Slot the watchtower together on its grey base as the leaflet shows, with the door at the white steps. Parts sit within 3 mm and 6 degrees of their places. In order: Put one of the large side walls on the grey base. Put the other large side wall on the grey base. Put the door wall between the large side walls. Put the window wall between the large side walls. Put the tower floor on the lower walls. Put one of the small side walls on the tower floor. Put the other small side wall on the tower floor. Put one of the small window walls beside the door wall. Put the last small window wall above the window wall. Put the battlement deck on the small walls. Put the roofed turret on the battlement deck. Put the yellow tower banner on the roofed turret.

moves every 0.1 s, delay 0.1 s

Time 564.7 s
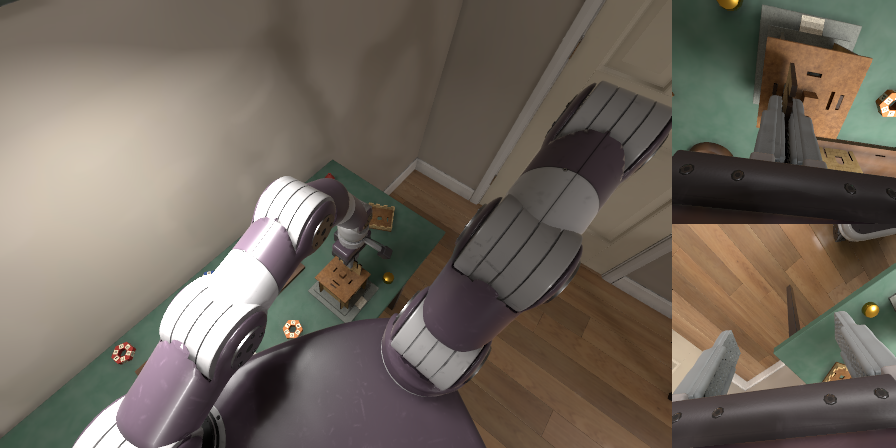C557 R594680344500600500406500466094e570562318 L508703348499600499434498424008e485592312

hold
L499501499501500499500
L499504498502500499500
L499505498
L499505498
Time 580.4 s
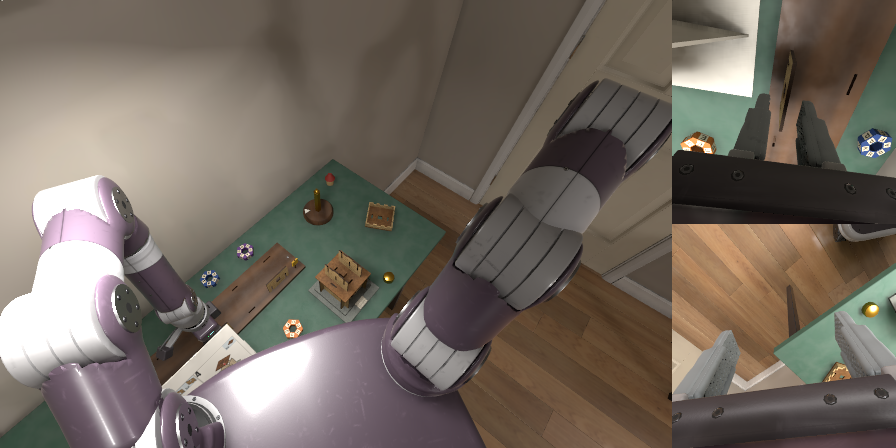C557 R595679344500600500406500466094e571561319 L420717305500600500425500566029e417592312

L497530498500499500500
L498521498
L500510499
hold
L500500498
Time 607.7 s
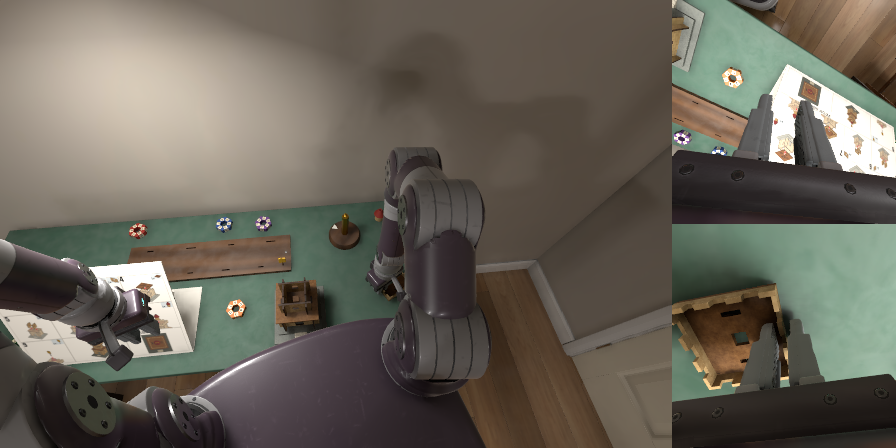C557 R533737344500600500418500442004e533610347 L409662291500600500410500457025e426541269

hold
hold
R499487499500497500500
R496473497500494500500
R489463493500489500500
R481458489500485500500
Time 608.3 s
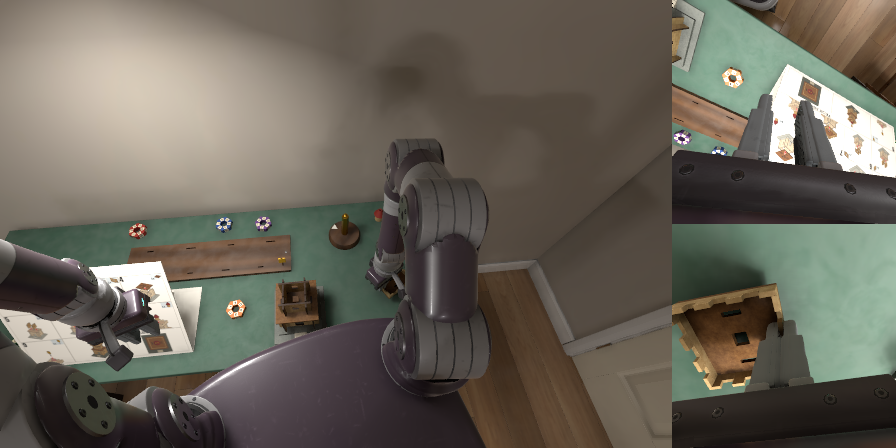C557 R531728343500600500424500435004e531600346 L408662291500600500410500457025e426541269

R474458486500484500500
R470462484499484500500
R467465482499483500500
R466467482499483500500
R465468481499483501500
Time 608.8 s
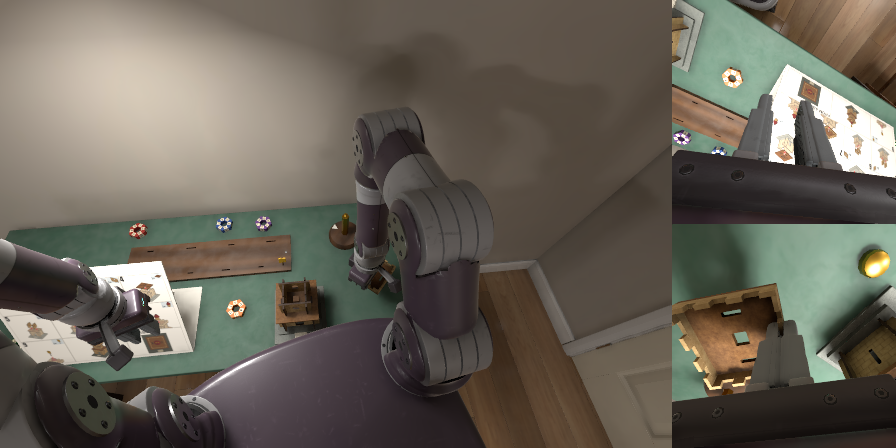C557 R515708336501600501447501416004e514580336 L409662291500600500410500457025e427541269

R464469480499483501500
R464470480500483501500
R463471480500483500500e473472471 Le500500499
R463473480499483500500e472474475 Le500500498
R462474480499483500500e476477473 Le500500498
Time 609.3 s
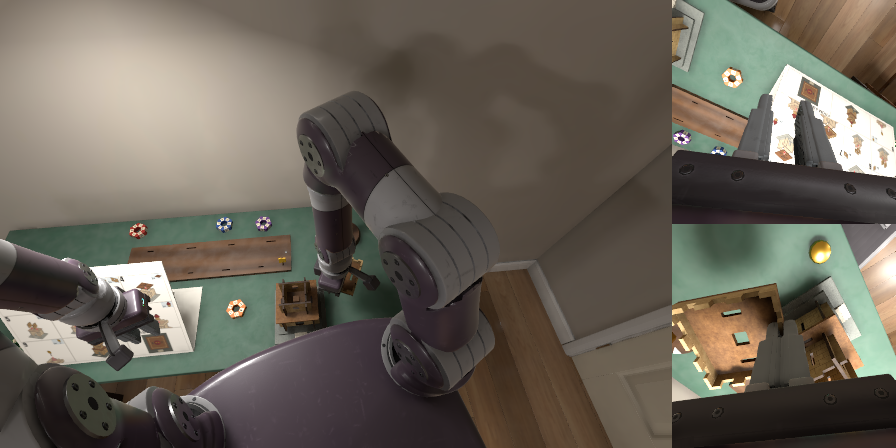C557 R495693326500600501475501403004e498566321 L409663291500600500410500457025e427542269

R460477481499483501500e485481465
R459481480499483501500e490487463 Le500499500
R461491481500484501500e487497471
R468503483500486501500e482506484
R481512490500490501500e484513494
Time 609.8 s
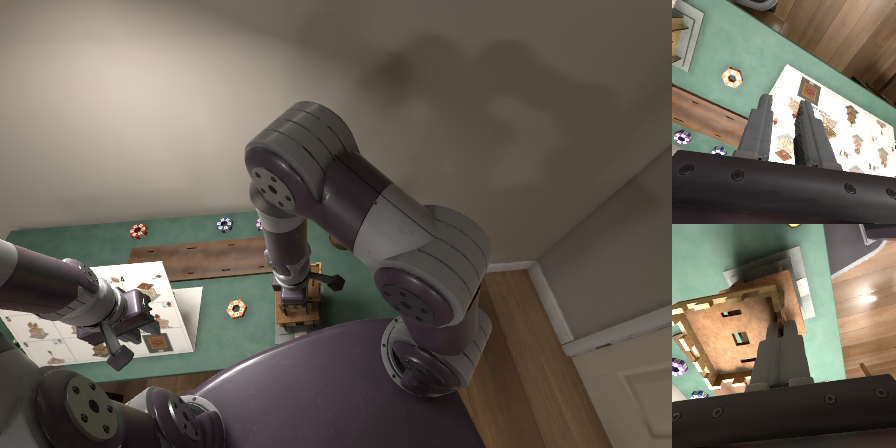C557 R475687316500600500504500400004e489562307 L409663291500600500410500457025e427542270

R492515496499494501500e488514501
R499510499e494509503
Re498502500
R501499499
hold
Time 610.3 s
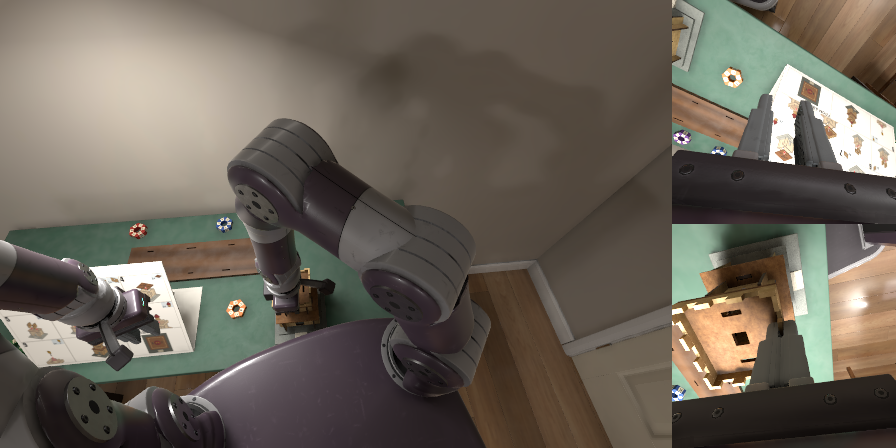C557 R473691315499600499509500400004e486565307 L409662291500600500410500457025e427542269

hold
hold
R502502500501500500500
R502504500501499499500
R502505501
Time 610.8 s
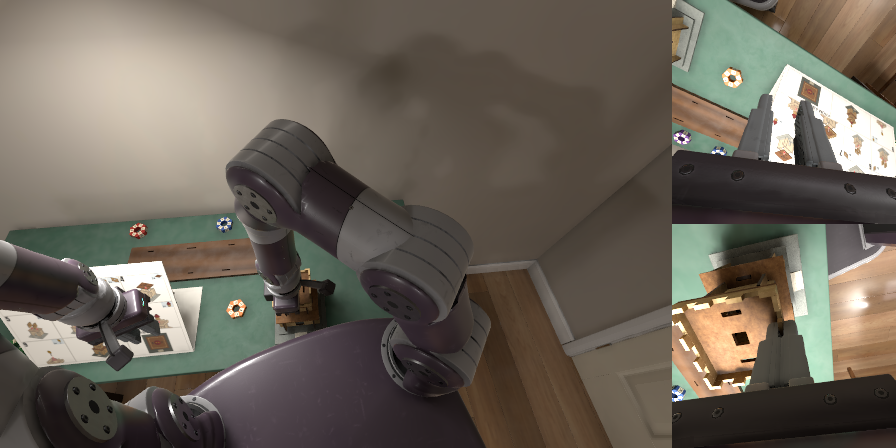C557 R473692315499600500509500400004e485566308 L409662291500600500410500457025e427542269

R502505500
R502505500500500499500
R502505500
R502505499
R501504499
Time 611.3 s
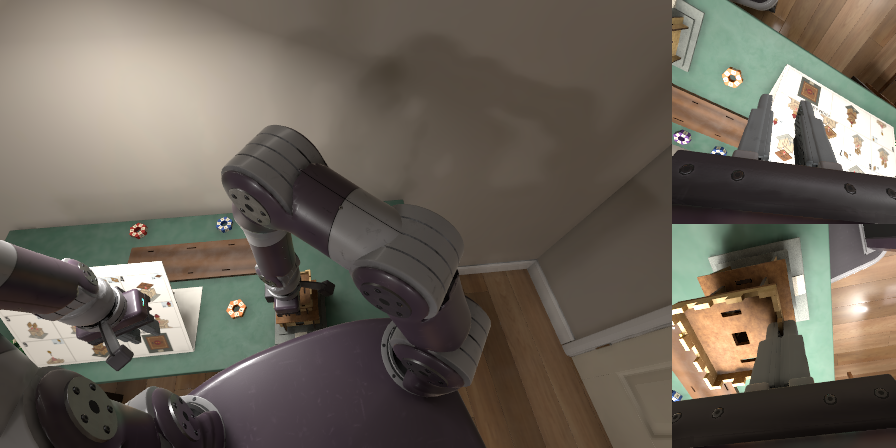C557 R474695315501600500510500400004e483569309 L409662291500600500410500457025e427542269

R501503500
hold
R501499499
hold
hold
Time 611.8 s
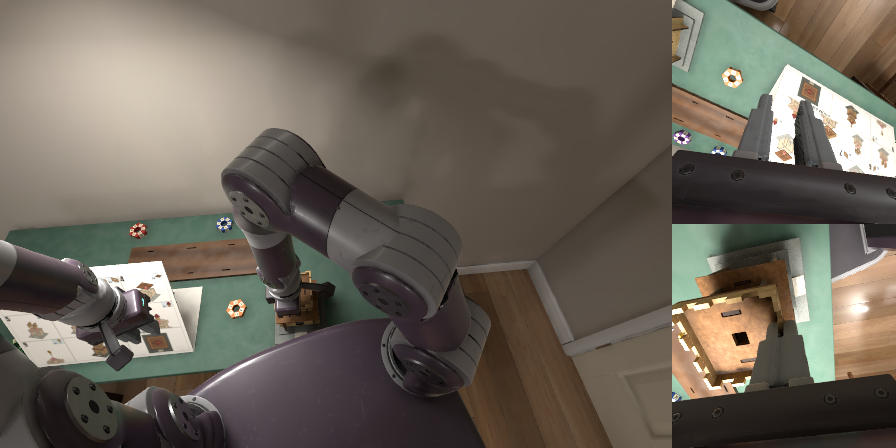C557 R473696315501600500510500400004e483569309 L409663291500600500410500457025e427542269

hold
R501500500500500500510
R501500500500500500505
R502499499
hold
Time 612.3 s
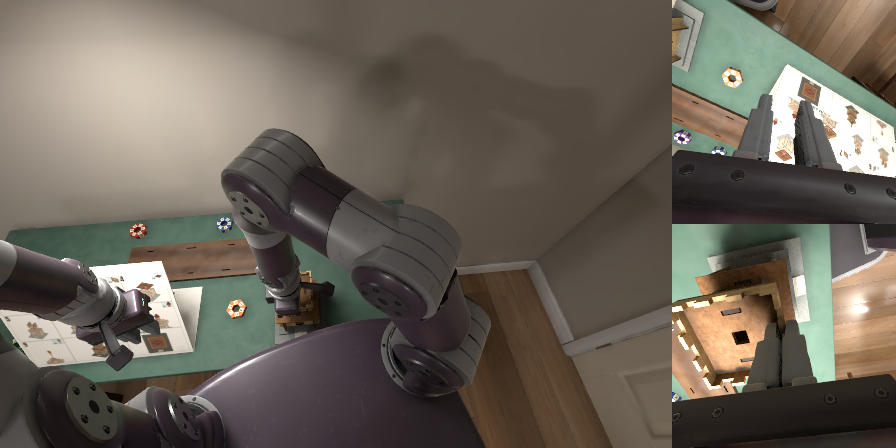C557 R474696315501600500510500400007e483569309 L409662291500600500410500457025e427542269

hold
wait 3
R501487500501501501540
R503473503501503502540
R510465510501507503540
R518465519501511505534
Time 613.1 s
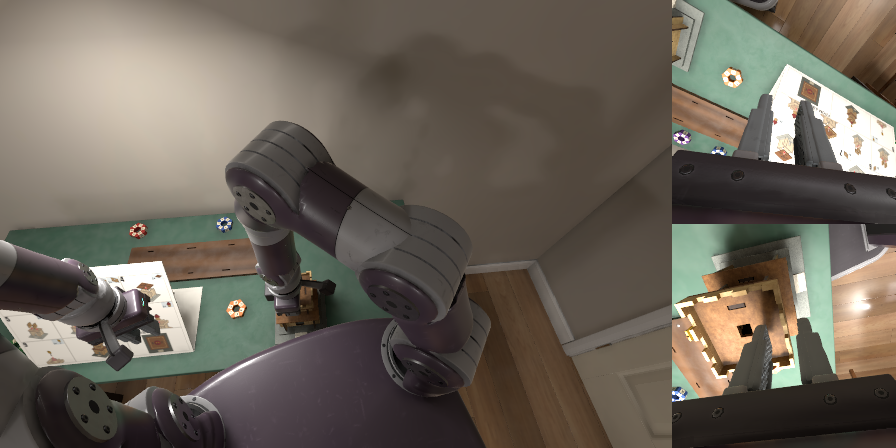C557 R474688316499600501507501400052e490561308 L409663291500600500410500457025e427542269

R525469528502513506500
R529476533502514505500
R532480536503514504500
R533483538504514504500
R534486538505514504500
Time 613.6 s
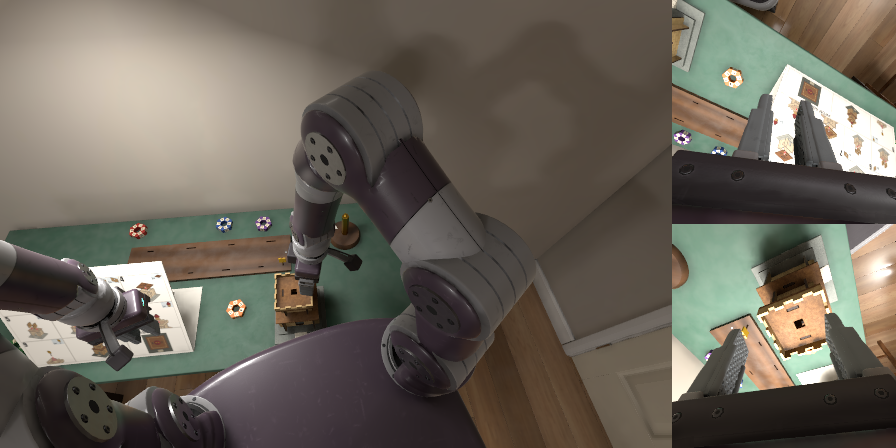C557 R487674333490599506482504402077e511552309 L409662291500600500410500457025e427542269

R535488538505514503500
R535490538505514503500
R534491539505514502500
R535493539506514502500
R536495540506514502500
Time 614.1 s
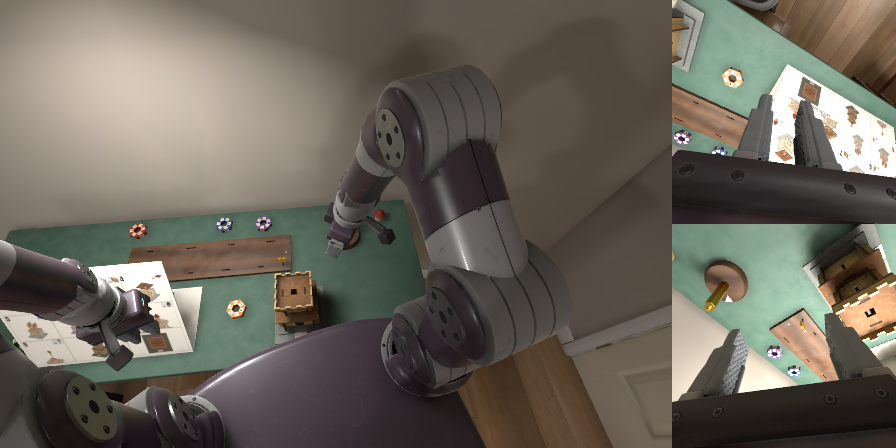C557 R505668353486597517458510410077e525552311 L409662291500600500410500457025e427542269

R535498540506514502500
R535502540506514502500
R534509538505514502500
R533515537505514502500
R532523535506514502500
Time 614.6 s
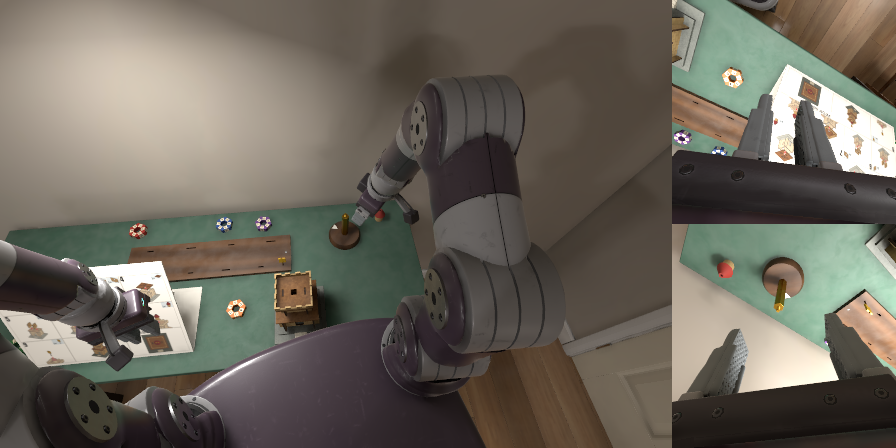C557 R522670374486595529436514424077e533560318 L409662291500600500410500457025e427542269

R529529532506514503500
R525535527506514504500
R520539522506513504500
R516542518506513505500
R514545515505513505500e507552503 Le500500501
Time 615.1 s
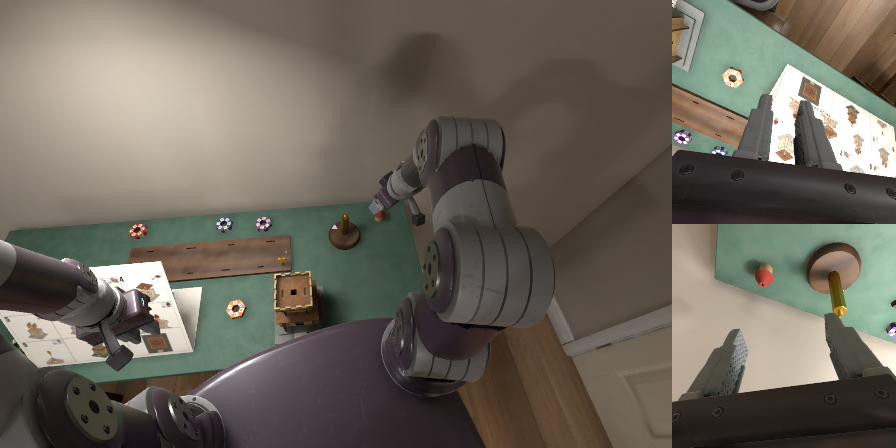C557 R535688389488591540419514443077e538583324 L408662291500600500410500457025e427542269

R511547512505513506500e506553502 Le500500502
R509548509506513506500
R506547506506512507500
R505548504505512507500
R504545503505512507500
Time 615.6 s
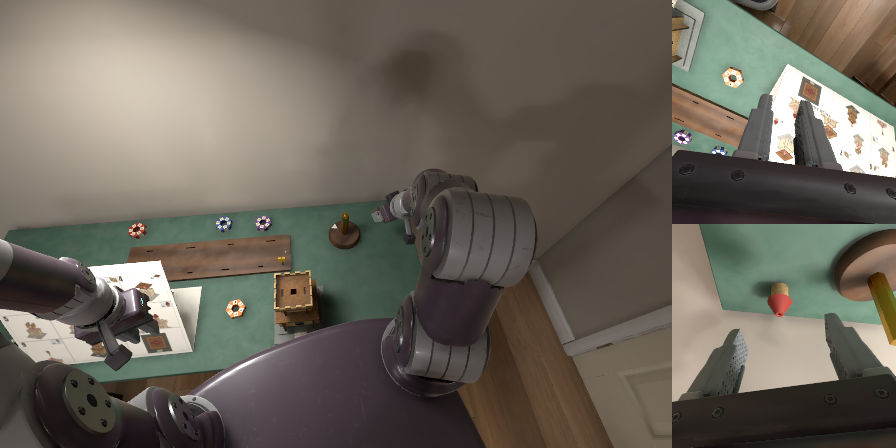C557 R540713395487586550407507464077e541610326 L409662291500600500410500457025e427541269

R502539501504510506500
R501530500503507505500e502530501 Le500500501
R501520499503504503500e502519504 Le500500502
R501510499502502501500
hold
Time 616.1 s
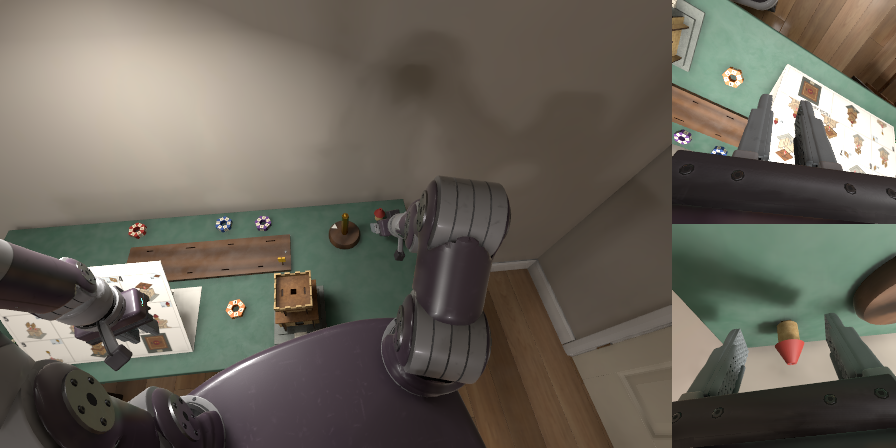C557 R540730396487582556403500476077e542624326 L408661291500600500410500457025e426540269

hold
hold
R500501502496500501486
R499502506492499501500
R498502509488499501500
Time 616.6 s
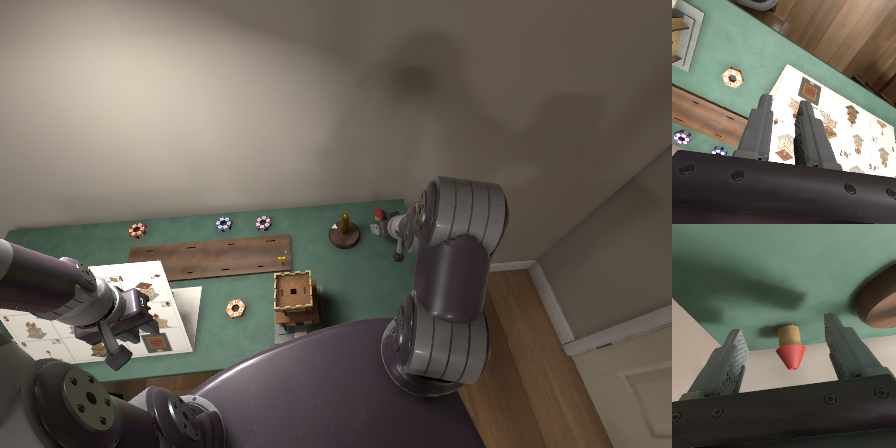C557 R540731397486584553403499477063e543623332 L409662291500600500410500457025e426540269

R497501510486499502500
R497500509486498502500
R497499509487498501500
R497498508488499500500
R496498508489499498500
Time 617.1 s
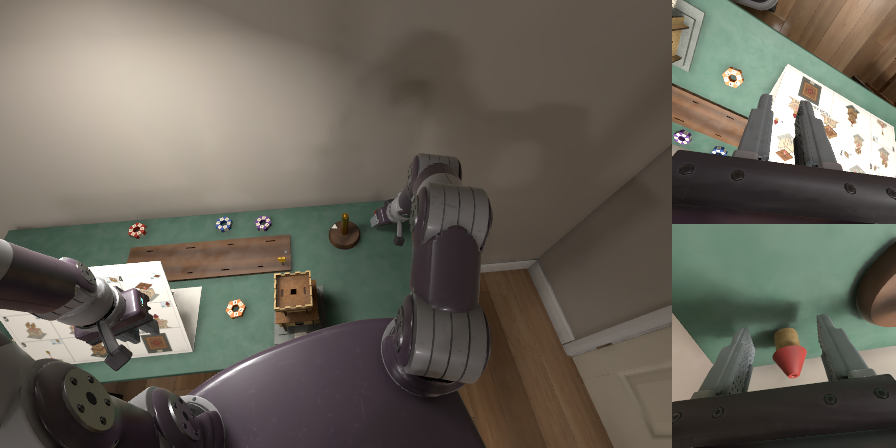C557 R539732402483594531404490475063e544615355 L409662291500600500410500457025e426540269

R496498508489499497500
R498498509489500494500
R500498509489501492500
R500498508489500491500
R500498507490500491500
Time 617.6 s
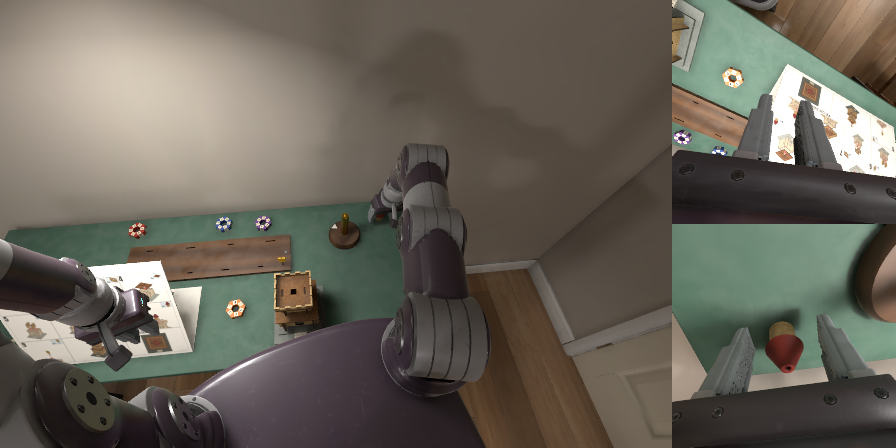C557 R537732406491599510403493477063e539621358 L409662291500600500410500457025e427540269

R500499505493500493500
R500499503496501495500
R500499501498500497500
R500499500
hold
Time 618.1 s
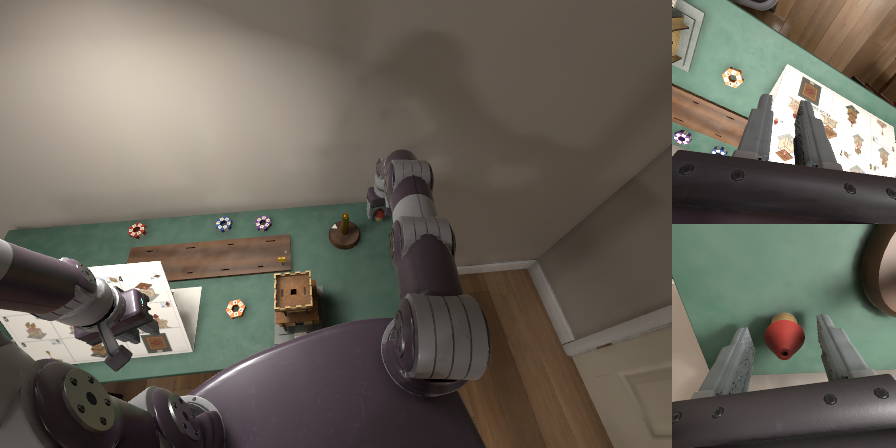C557 R537732408501600500403501477063e536628357 L409662291500600500410500457025e427540269

hold
R500499499500500500460
R500499499500500500460
R500499499500500500460
R500499499500500501490
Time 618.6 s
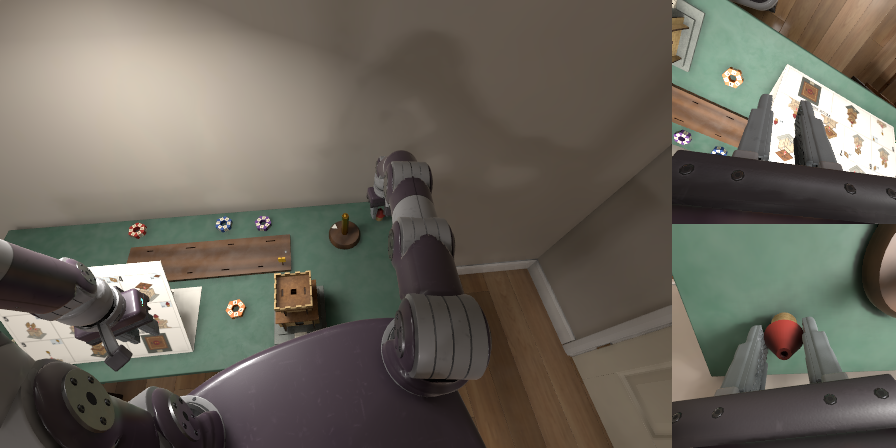C557 R537732409501600500403501477037e536629356 L409662291500600500410500457025e427540269

R500499499500500501490
R500499499501500500490
hold
hold
hold
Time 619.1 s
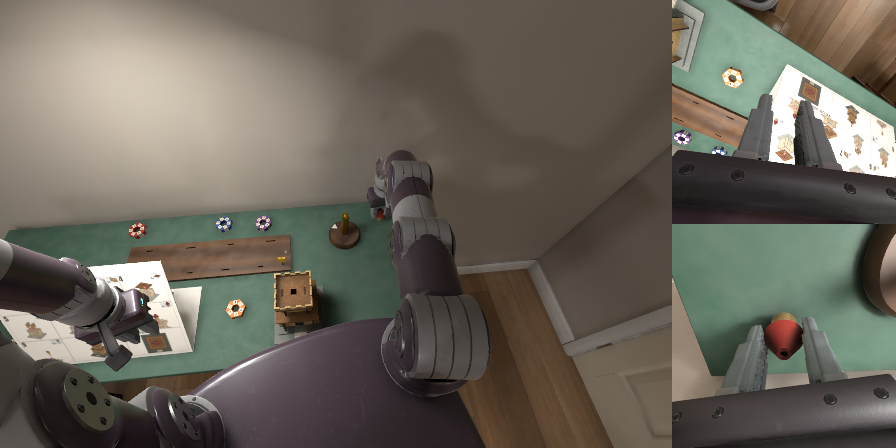C557 R537732409500600501403500477036e536628357 L409662291500600500410500457025e427540269

hold
R500485498500501500500
R500469497
R498455497499501500500
R496447494499501500500
R494443491499501500500
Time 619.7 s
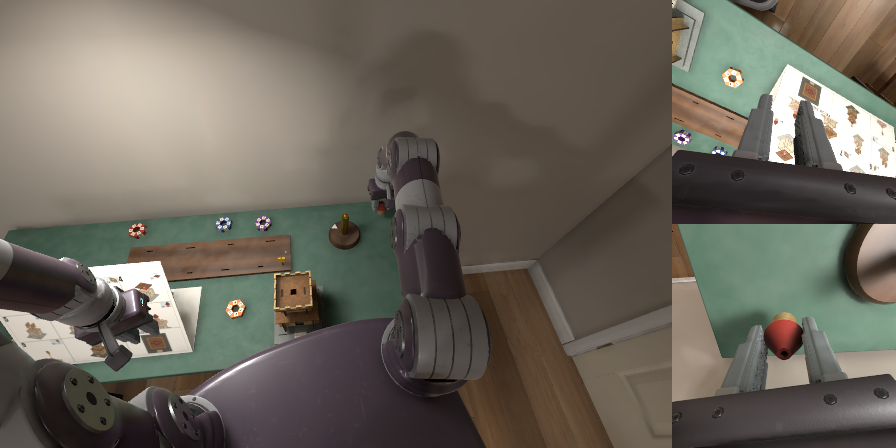C557 R536716408500600501402500478036e535608358 L409662291500600500410500457025e426540269

R492445487499502500500
R486449480
R479458472499501500500
R473469464499501500500
R468478459
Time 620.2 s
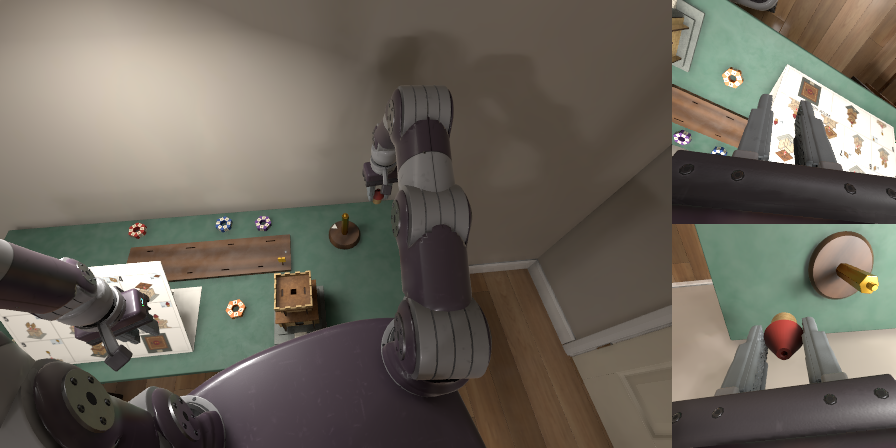C557 R528692396501600501402501481036e530580352 L409662291500600500410500457025e426540269

R466483456499501500500
R466483455499502500500
R467483455
R467484455499501501500
R467484456499501501500
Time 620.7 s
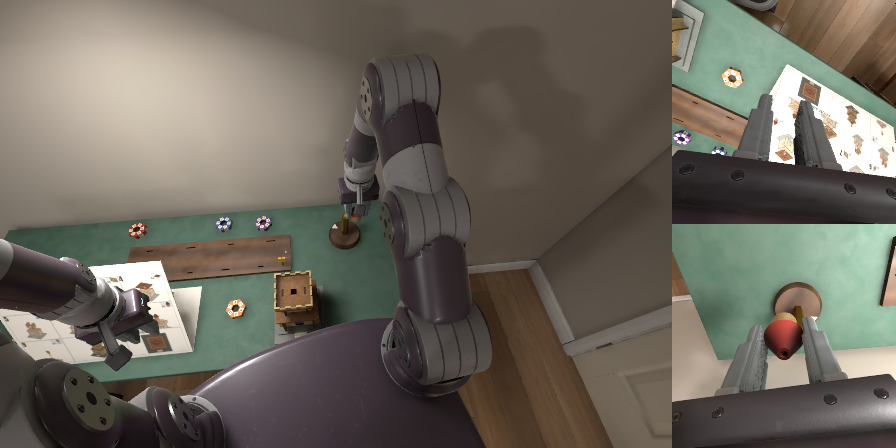C557 R510684374501600501401501483036e518565341 L409662291500600500410500457025e427540269

R467484455499501501500
R467484456499502500500
R467484456e477481474
R467484456499501501500e478482473
R467485456499501501500e480483471 Le501501499
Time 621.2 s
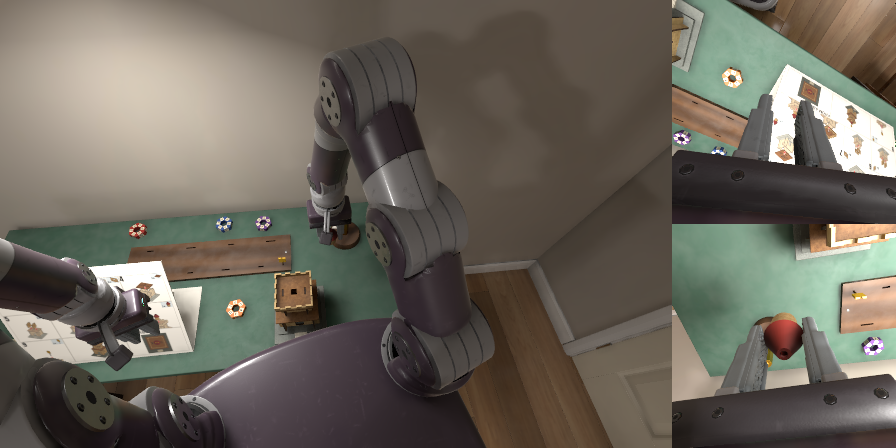C557 R492677351501600501401501486036e506555327 L409663291500600500410500457025e426541270

R467485456e481485468
R468486457499501500500e481489468
R469497457499502500500e478496474
R471511461e473507483
R480526473499501500500e470519496
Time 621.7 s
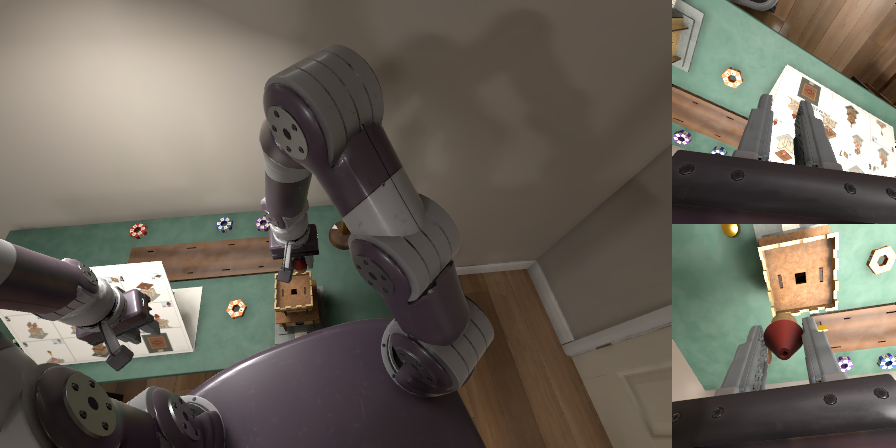C557 R475674330502600501401502489036e494552313 L409662291500600500410500457025e427541270

R489535485e471527507
R496532494500501501500e479525510
R500523497e486519508
R501511498
hold
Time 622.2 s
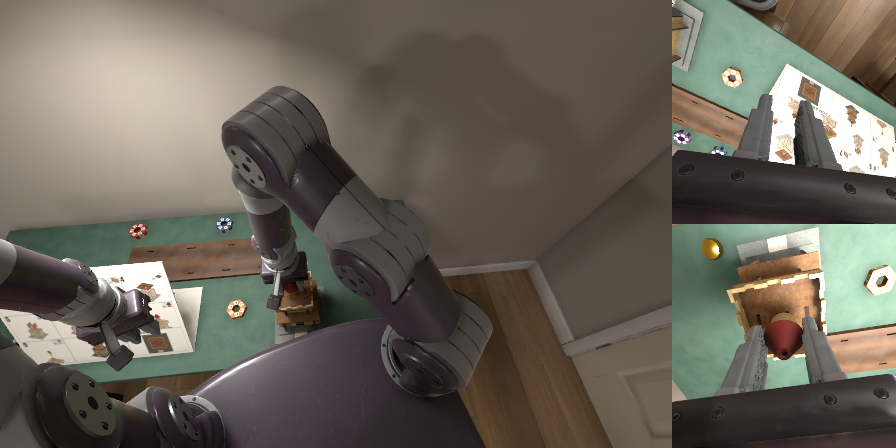C557 R472688326502600500401502490036e484563316 L409663291500600500410500457025e427542269

R501500499
hold
hold
hold
R502500500
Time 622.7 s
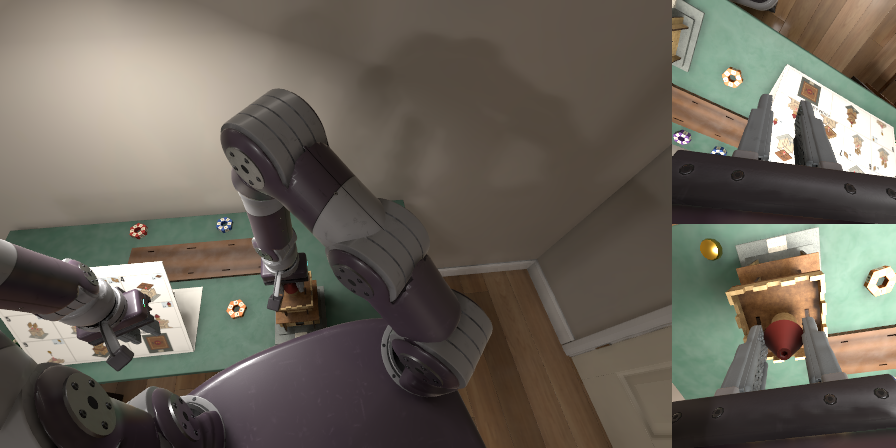C557 R472689326502600500401502490036e484563316 L409663291500600500410500457025e427542270

R502502500500500501500
R502504500
R502505500500500501500
R502505499
R501505499
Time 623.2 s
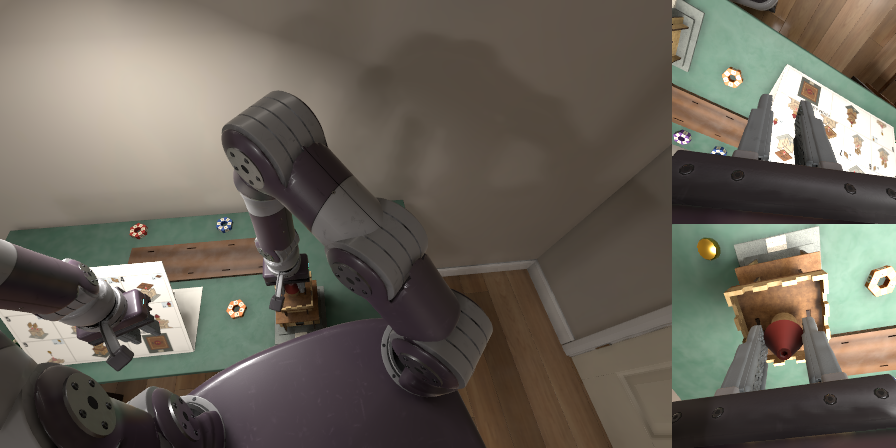C557 R473691326500600500401500490036e483565318 L409663291500600500410500457025e427542270

R501503499
R501500500
hold
hold
R501499499500500500510
R501499499500500500504
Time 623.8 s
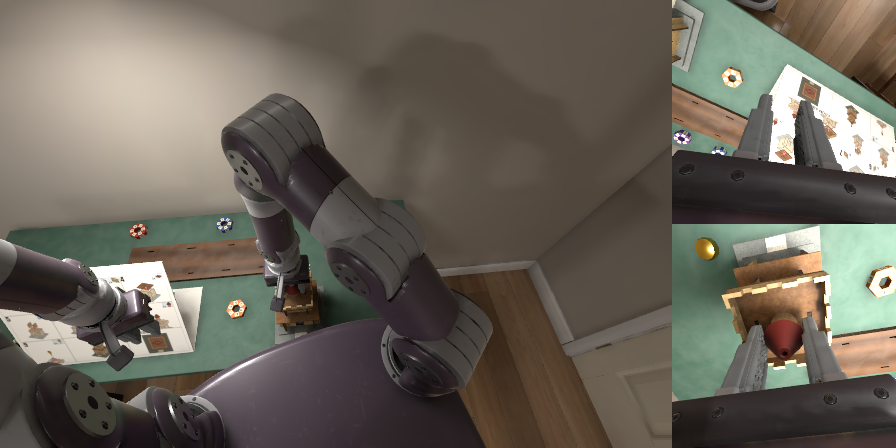C557 R473692326500600500401500490044e483566318 L409663291500600500410500457025e427542270

hold
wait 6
R502499499
hold
hold
R501497499500500500518
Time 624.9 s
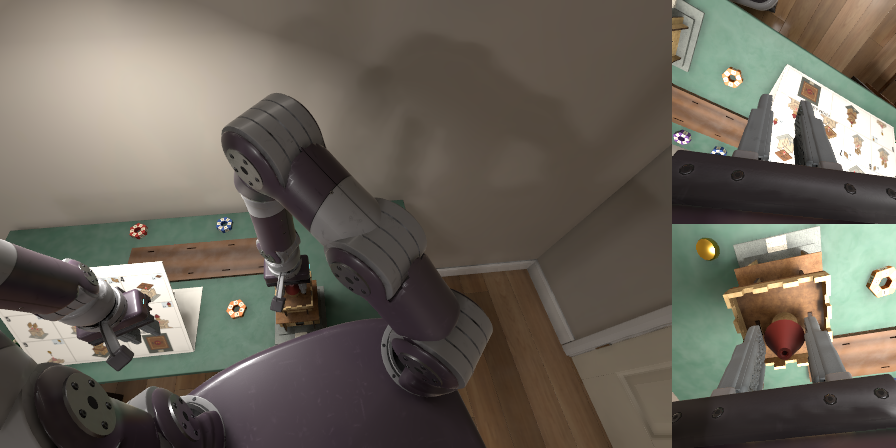C557 R473692326500600500401500490040e483565318 L409663291500600500410500457025e427542270

R501486499
R501472499500499500500
R501461500500494500500
R500457502500487500500
R497457507500483500500
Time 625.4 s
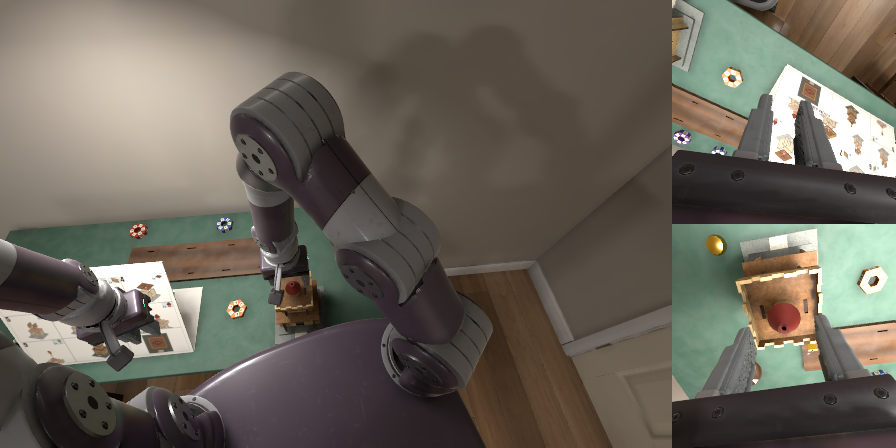C557 R473677327500600501402500480058e491553312 L409663291500600500410500457025e427542270

R494459513499482500500
R490464521499481500500
R486471528500480500500
R483482534500480500500
R482493537500481500500
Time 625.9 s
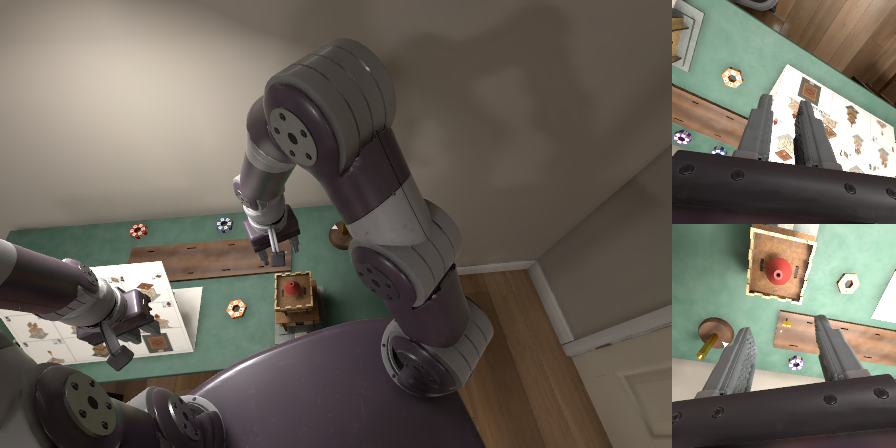C557 R466660339499600500415500448058e498547311 L409663291500600500410500457025e427542270

R482505537500481500500
R483515535501481500500
R485526529501481500500
R489534523501481500500
R492539517501481501500
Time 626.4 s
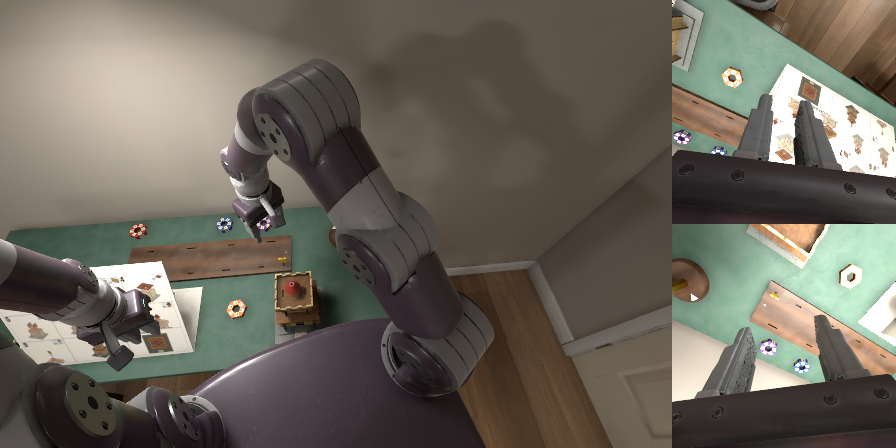C557 R458670355501600499438500422058e491561322 L409663291500600500410500457025e427541269

R495541512501481501500
R496542509501481501500
R497544507501481501500
R498544506501481501500
R499544504501481501500
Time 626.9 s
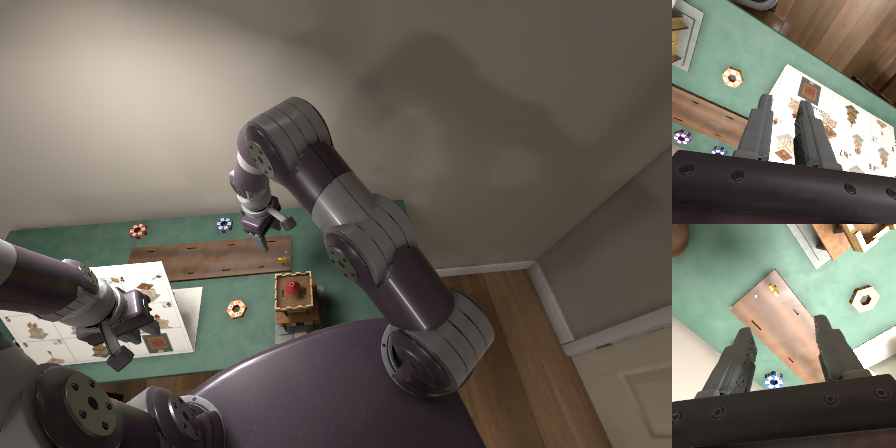C557 R455693361500600499469500405058e484579331 L409663291500600500410500457025e427541269

R499544503501481501500
R500544502501481501500
R500540501501483501500
R501536500500484500500
R501528500501488500500
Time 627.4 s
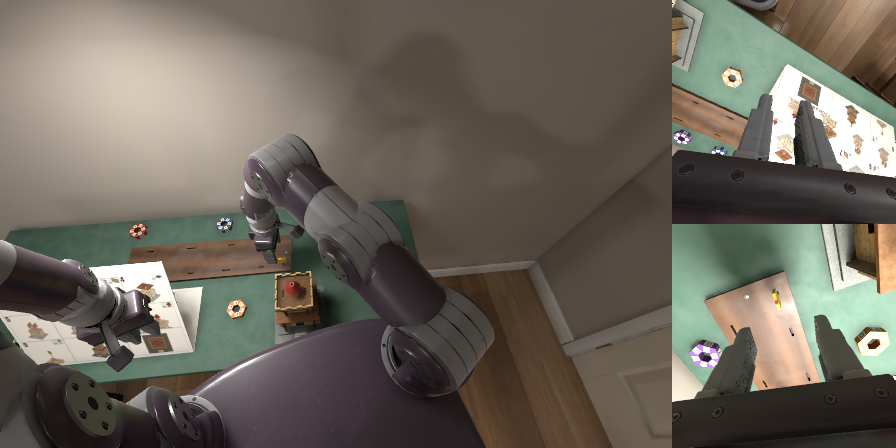C557 R455714362501600499501499400058e480598335 L409663291500600500410500457025e427541269

R501519500501492501500
R501509499
R501502499
hold
hold
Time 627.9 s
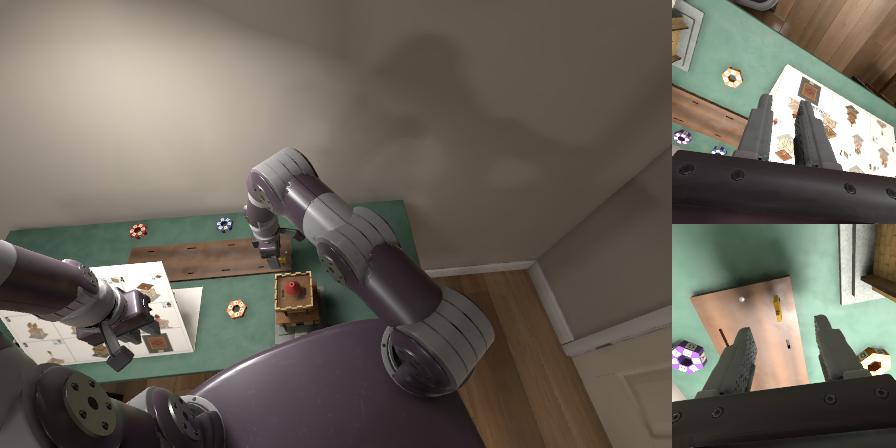C557 R455720362500600500508500400058e479602336 L409663291500600500410500457025e427541269

R504506501500499500472
R506513503
R505517502
R502516501
R501513500
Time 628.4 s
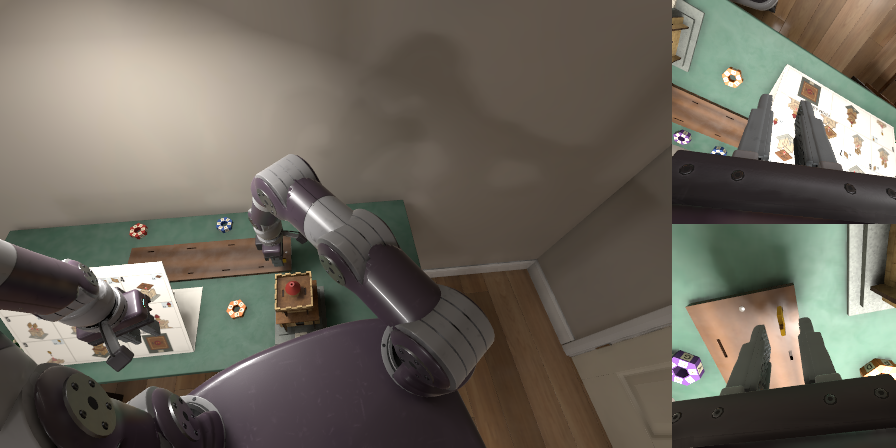C557 R456726363500600500509500400030e480609337 L409663291500600500410500457025e427541269

R501509499
R500504499
hold
hold
hold
R501499499500500500470
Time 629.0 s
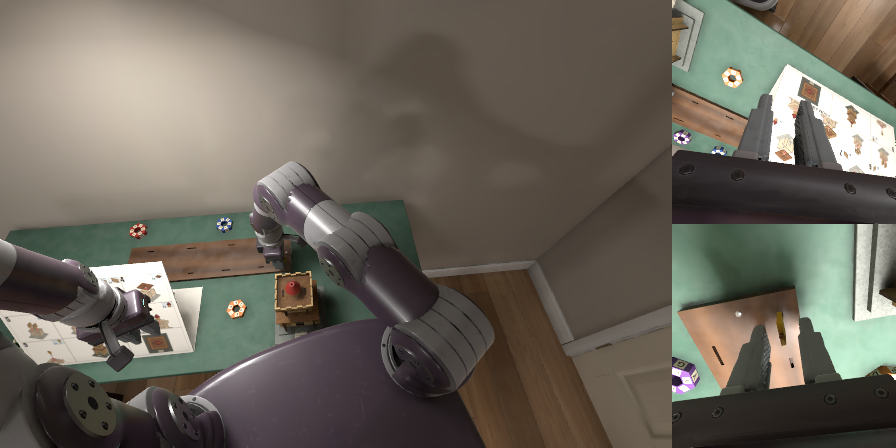C557 R456729363500600500509500400030e480611337 L409663291500600500410500457025e427541269

hold
hold
hold
hold
hold
R502485498
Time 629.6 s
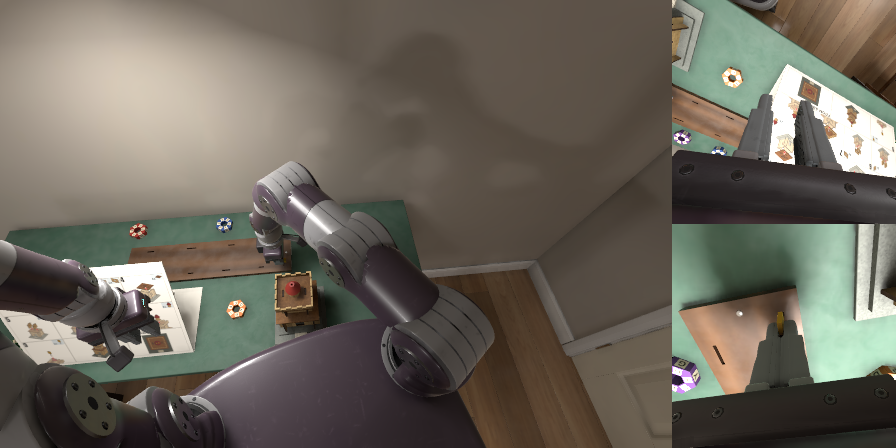C557 R456729363500600500509500400004e480611337 L409663291500600500410500457025e427541269

R502470498
R503456495
R504448491
R506444486
R508446482
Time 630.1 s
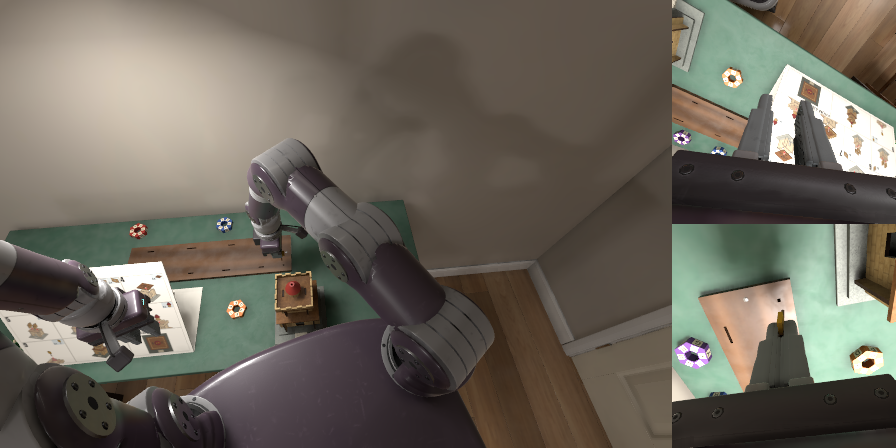C557 R457709361499600501509501400004e482589334 L409663291500600500410500457025e427541269

R511448477
R513451472
R514454467
R515457463
R516460461
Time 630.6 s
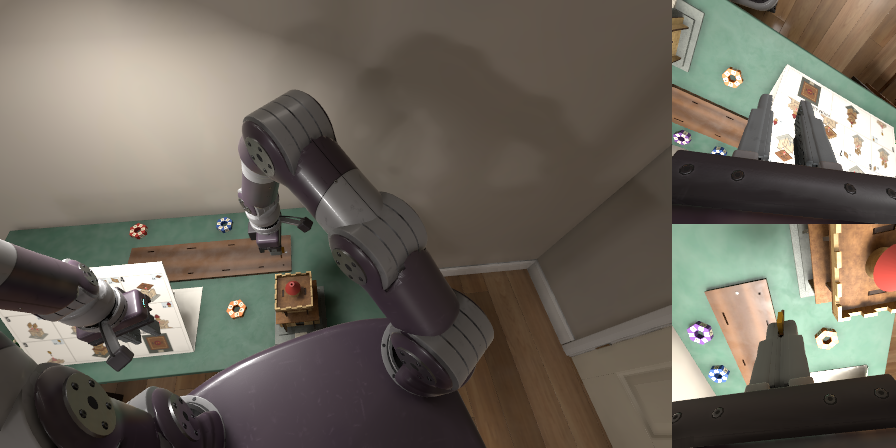C557 R462684347499600501509501400004e488563321 L409663291500600500410500457025e427541269

R517463459500499499500
R517471460
R517481463501500499500
R512497475
R506509488
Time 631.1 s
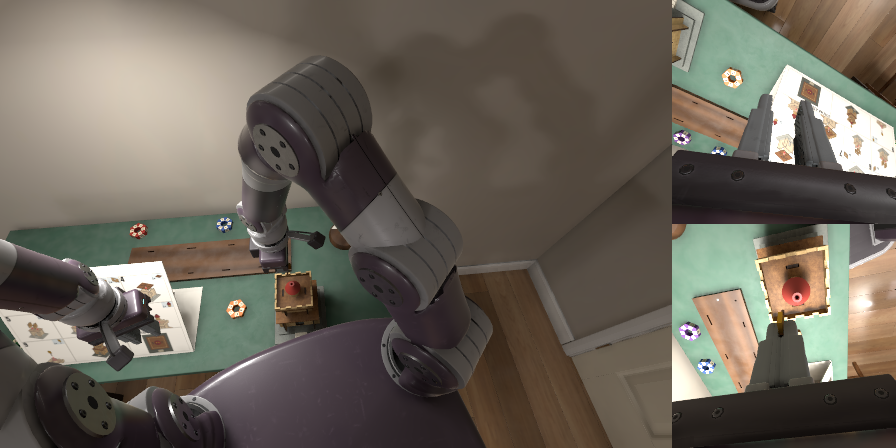C557 R470669327500600503510503400004e494549308 L409663291500600500410500457025e427542270

R502509496
hold
R501500500
hold
hold
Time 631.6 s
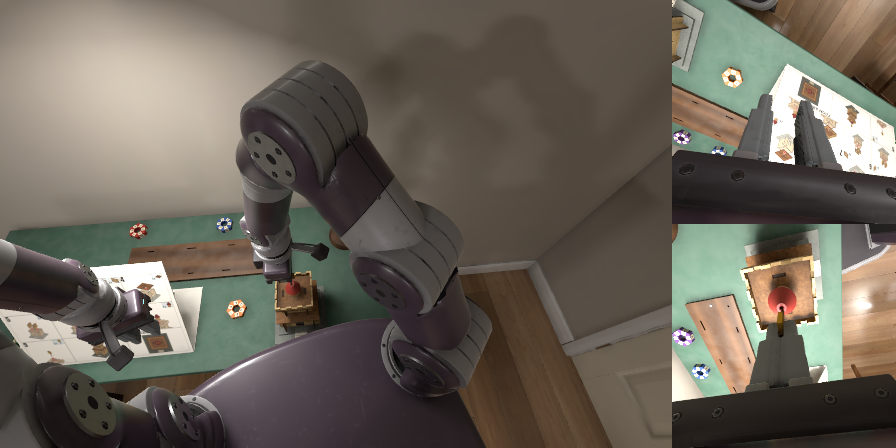C557 R471672326501600502510502400004e493551308 L409663291500600500410500457025e427542269

R502501500501500501500
R502503501501500502500
R501505500
R501505499500500501500
R501505499
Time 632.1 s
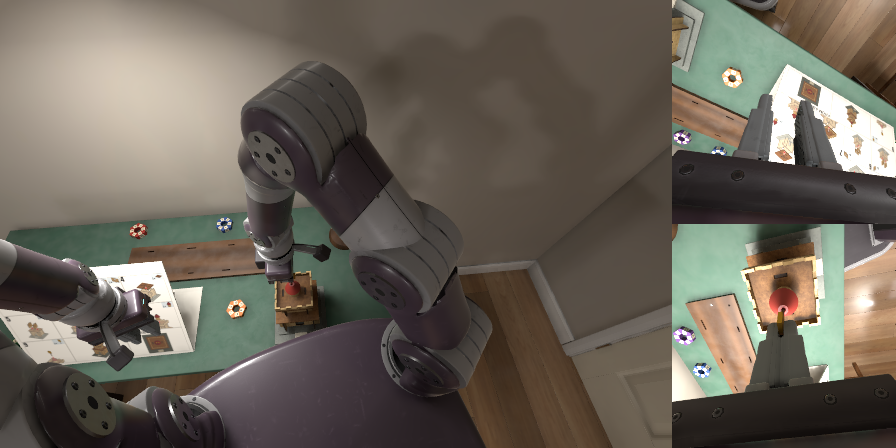C557 R471674326499600503509503400004e492552309 L409663291500600500410500457025e427542270

R501505499
R501505499
R501505499
R501504500
hold
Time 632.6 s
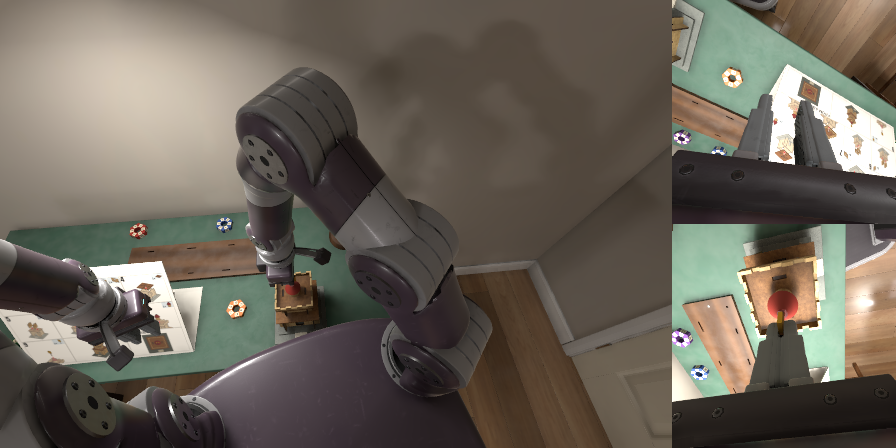C557 R471677326499600503509503400004e490554311 L409663291500600500410500457025e427542270

R501499499
hold
hold
hold
R502499500500500500510
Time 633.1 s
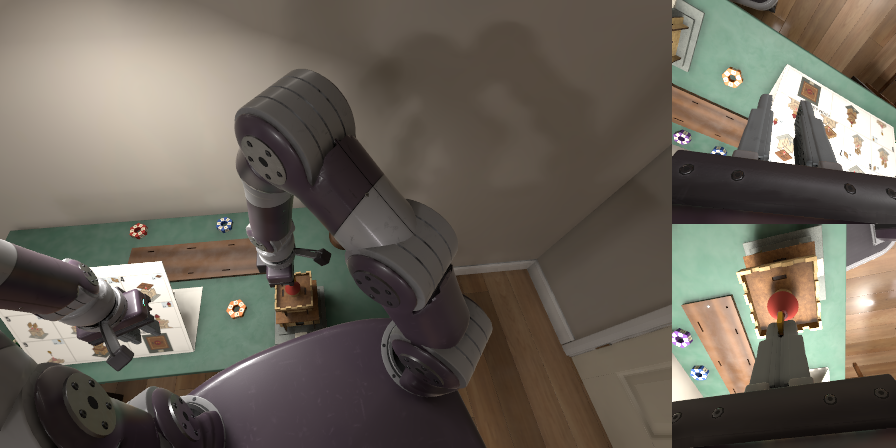C557 R471677326498600503509503400004e490554310 L409663291500600500410500457025e427542270

R502499500500500500505
R501499499
hold
hold
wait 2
R501487499500500500540
